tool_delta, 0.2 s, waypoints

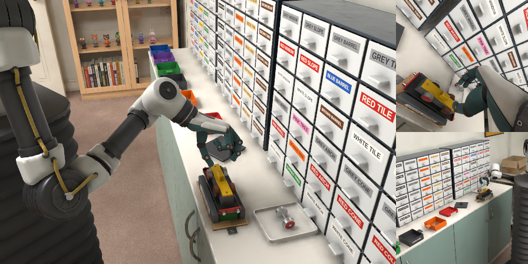R 50 499 740, 22 94 -25, 95 -16 25, 43, tips 15 18 124, 23 76 125, 6 76 125, -10 40 67, -21 39 60. Base. Camera 646, -1 49 87, 100 2 0

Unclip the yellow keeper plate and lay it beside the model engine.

R508499516499501500492t500504500i500495500m500495500l500500500
